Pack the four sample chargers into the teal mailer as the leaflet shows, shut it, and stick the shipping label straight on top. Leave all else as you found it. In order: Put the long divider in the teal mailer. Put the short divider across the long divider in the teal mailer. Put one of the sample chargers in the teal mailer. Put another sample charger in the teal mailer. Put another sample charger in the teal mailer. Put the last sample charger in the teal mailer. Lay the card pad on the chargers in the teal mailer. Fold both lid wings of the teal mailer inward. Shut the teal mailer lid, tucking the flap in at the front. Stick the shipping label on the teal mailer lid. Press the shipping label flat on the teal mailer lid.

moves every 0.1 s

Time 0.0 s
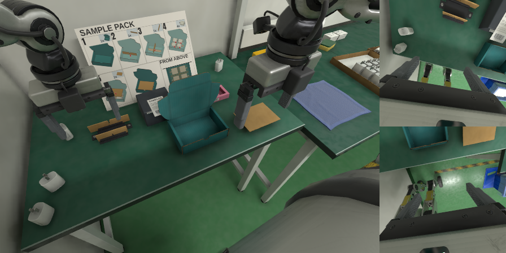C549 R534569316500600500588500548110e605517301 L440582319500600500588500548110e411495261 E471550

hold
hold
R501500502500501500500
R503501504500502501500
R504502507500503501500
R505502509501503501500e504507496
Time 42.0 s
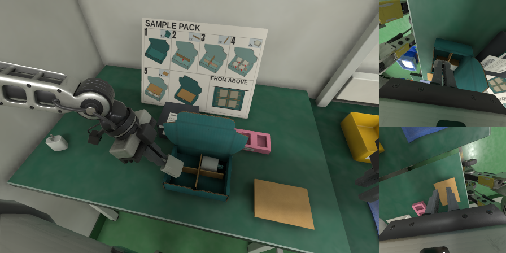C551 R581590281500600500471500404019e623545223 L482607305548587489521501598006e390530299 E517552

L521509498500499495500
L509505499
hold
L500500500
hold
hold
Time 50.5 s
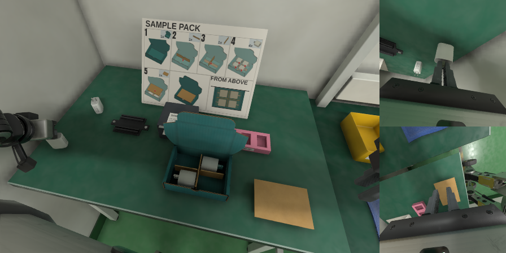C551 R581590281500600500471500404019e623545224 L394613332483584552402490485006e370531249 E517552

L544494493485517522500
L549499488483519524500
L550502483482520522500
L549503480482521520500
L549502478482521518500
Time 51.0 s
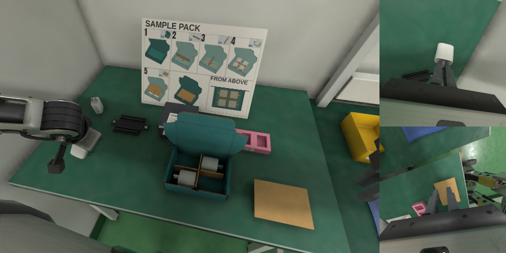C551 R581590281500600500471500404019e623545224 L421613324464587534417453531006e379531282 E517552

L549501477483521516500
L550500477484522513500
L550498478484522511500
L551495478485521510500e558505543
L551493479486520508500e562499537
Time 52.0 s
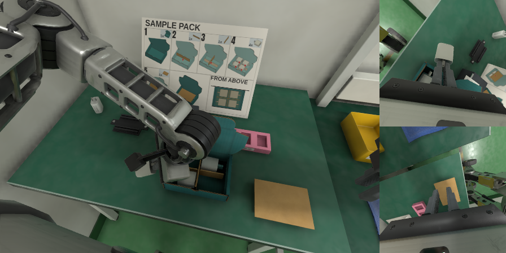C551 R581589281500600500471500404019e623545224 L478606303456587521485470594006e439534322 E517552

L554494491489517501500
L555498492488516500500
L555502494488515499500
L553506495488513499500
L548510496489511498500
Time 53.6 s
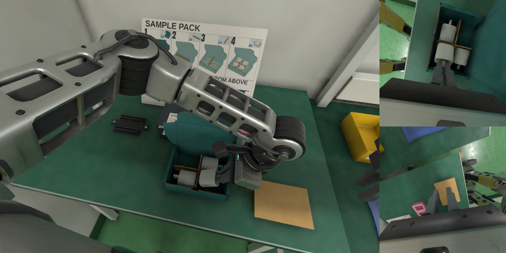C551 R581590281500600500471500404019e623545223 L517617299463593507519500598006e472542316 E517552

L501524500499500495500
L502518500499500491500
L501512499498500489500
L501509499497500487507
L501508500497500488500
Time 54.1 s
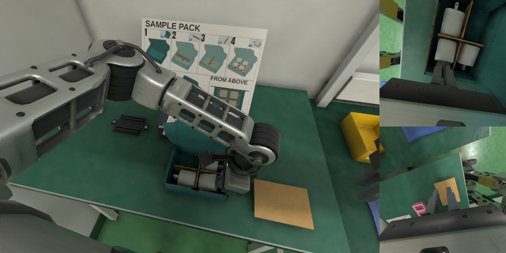C551 R581590281500600500471500404019e623545224 L518625299481598504520500598006e465547317 E517552

L501507500498500489500
L501507500498500491500
L501508500499500493500
L500508500499500494500
L500507500499500495510
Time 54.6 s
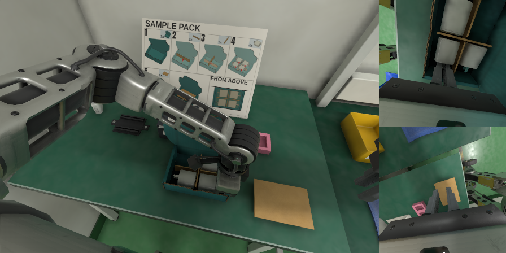C551 R581590281500600500471500404019e623545223 L518629299495600501520500598006e457549318 E517552

L500504500499500497507
hold
hold
hold
hold
L500491500
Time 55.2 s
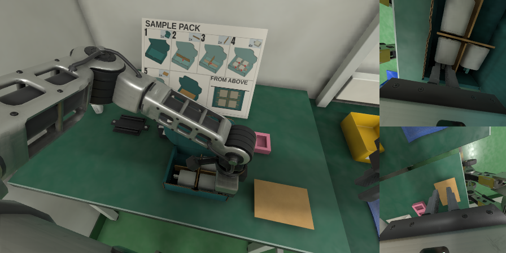C551 R581590281500600500471500404019e623545223 L518629298497600501520500598013e455550318 E517552

L500480500
L498469501501499500500
L492463502
L478462505504498500500
L464466509506496501509
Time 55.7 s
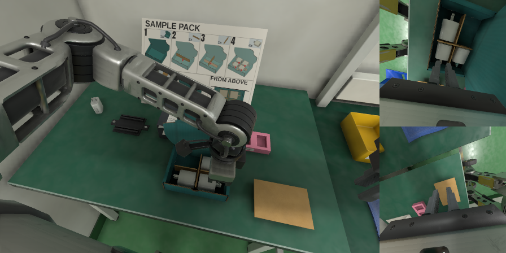C551 R581590281500600500471500404019e623545223 L514613300497600504518497598013e449541321 E517552

L457470513506495501500
L454474516505494501500
L452478519504494502500
L451482522502494503500
Re500501500 L452488526501494504500e452484486
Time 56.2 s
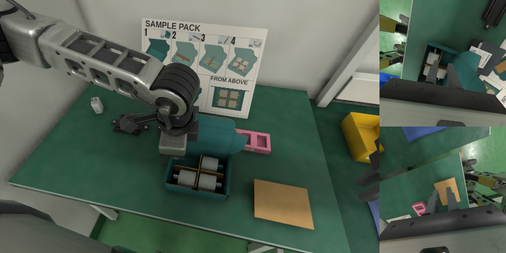C551 R581590281500600500471500404019e623545223 L488599309494599512507489599022e423530320 E517552

L453492529500494504500
L454496531499495504500
L454499533499494505500
L456503535498494506500
L458506536497494506500
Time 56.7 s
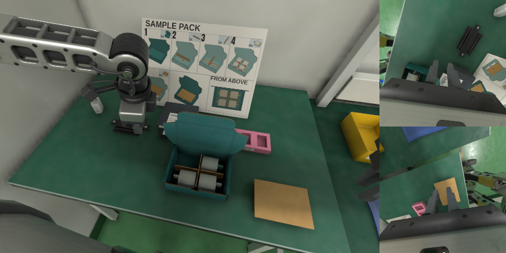C551 R581590281500600500471500404019e623545224 L460598329483598508496491600022e402526310 E517552

L459508536497494506500
L460509537497495506500e492500495
L462510538497495506500e498500499
L463510539497495506500e504501503
L463511539497495506500e508503506
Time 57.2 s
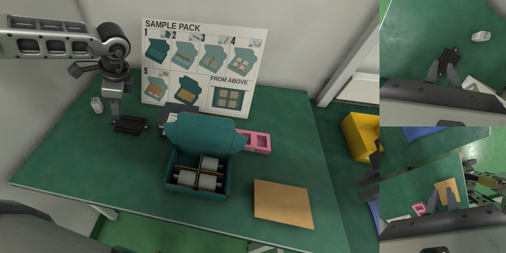C551 R581590281500600500471500404019e623545223 L440603347473596500487497599022e399527307 E517552

L463511540498495506500
L464511540498495506500
L464510539498495506500
L465509537498495506500
L467507535499496506500
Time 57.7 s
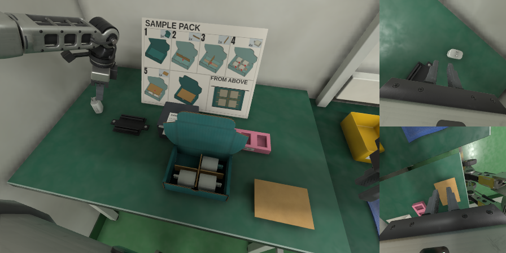C551 R581589281500600500471500404019e623545224 L418608370462592490476501597022e409531313 E517552

L475504527500497504500
L484503517500498503500
L493501509
hold
hold
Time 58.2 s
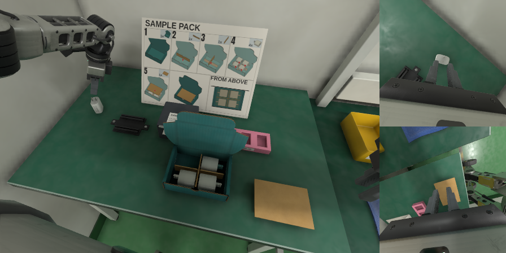C551 R581589281500600500471500404019e623545224 L411609377459591489474500597022e417535317 E517552

hold
hold
L498506500
L495512499
L493517498
L492518498
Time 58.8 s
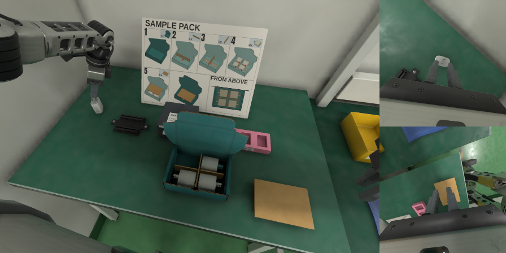C551 R581589281500600500471500404019e623545224 L409614376459591489474500597022e417537317 E517552

L493516499
L496511499
L498506499
hold
hold
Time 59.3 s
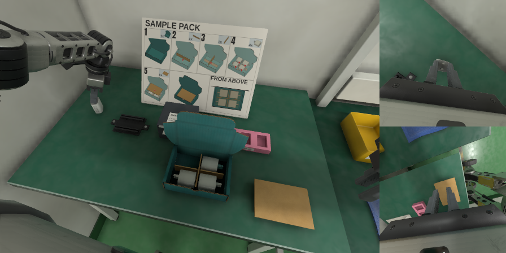C551 R581589281500600500471500404019e623545224 L407619376459591489474500597022e418540317 E517552

L500500500500500500497
hold
hold
L500500500500500500497
hold
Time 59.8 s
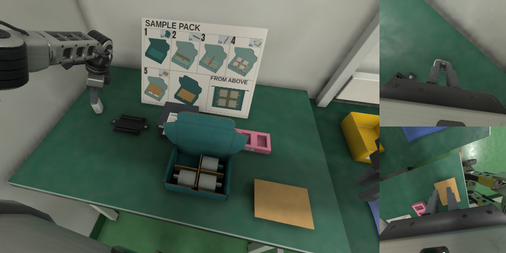C551 R581589281500600500471500404019e623545224 L407619376459591489474500597016e418540317 E517552

L500499500500500500497
hold
L500500500500500500497
hold
L500500500500500500497
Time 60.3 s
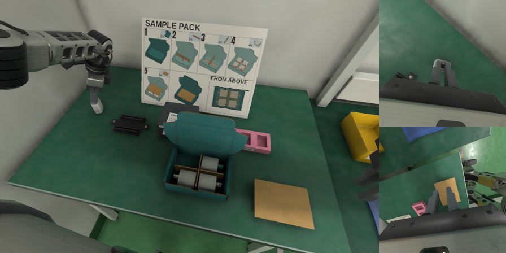C551 R581589281500600500471500404019e623545224 L407619376459591489474500597006e417540316 E517552

hold
L500500500500500500497
hold
hold
L500500500500500500507
hold
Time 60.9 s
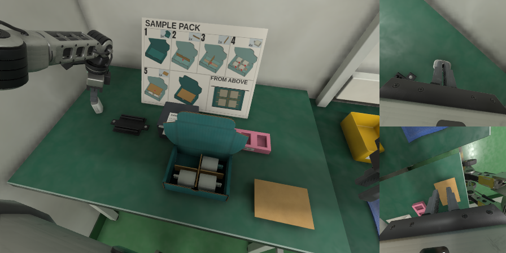C551 R581589281500600500471500404019e623545224 L407619376459591489474500597005e417540316 E517552

hold
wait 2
L500492500
L502484498
L511481488499502495500
L520482476498505491500
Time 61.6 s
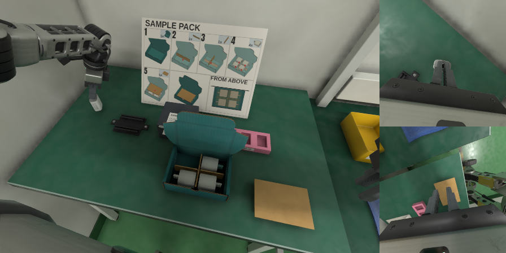C551 R581590281500600500471500404019e623545223 L409613373462592489476501597006e412536315 E517552

L528485467499507487500
L535489462499508484500
L538492460500509483500e469490478
L539494461500510482500
L538495460501510482500
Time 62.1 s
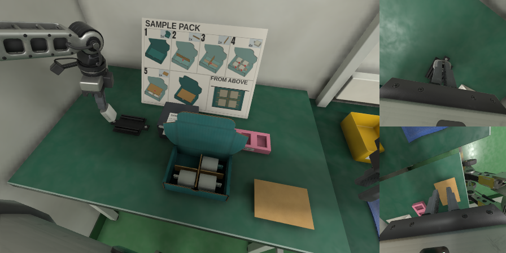C551 R581590281500600500471500404019e623545224 L426608356484599493491505599006e394530303 E517552

L538495460502509482500
L538494460502509483500
L538494460502509483500
L539494461503508483500
L541494462504508484500
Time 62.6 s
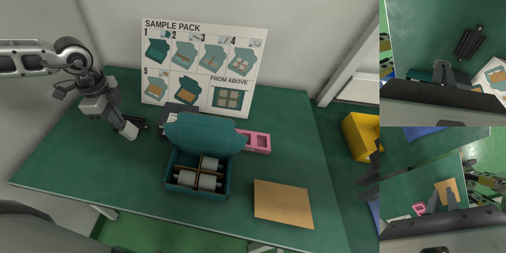C551 R581590281500600500471500404019e623545224 L449605332518598499511499599006e383530291 E517552

L543495465505508484500
L544497469506507484500
L547501475508506484500
L550505481510505485500e509506513
L549509489510503487500e516509521
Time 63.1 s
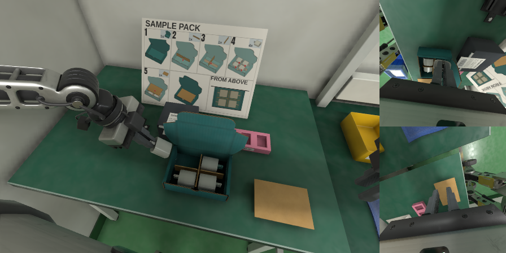C551 R581590281500600500471500404019e623545224 L474604317546588508521480596006e384533291 E517552

L544511498510502489500
L533510501508501492500
L522507503505500494500
L511504503503500497500
L503502502
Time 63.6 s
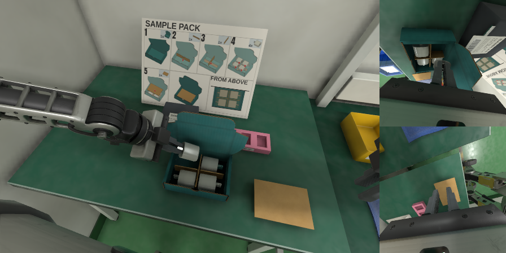C551 R581590281500600500471500404019e623545223 L490609316558580517519466592006e391539299 E517552

hold
hold
hold
hold
L499508501
L500517501
